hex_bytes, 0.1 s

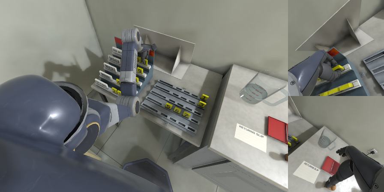R 543 351 158, 0 100 0, 53 0 85, 96, tips 15 -12 123, 21 106 124, 4 106 125, -13 107 122, -28 104 102. L 5 500 606, 0 100 1, -44 0 -90, 4, tips 15 -33 124, 16 -58 125, 7 -45 63, -10 -42 56, -22 -42 51. Base. Head 32 56. Camera 1470, 0 83 56, 100 0 0

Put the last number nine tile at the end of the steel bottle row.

80080080080080080000080080080080080080080080080080080080080080080082982074E800800800E738008008008007DD8008018158248017FA8287FA80782F800800800800800
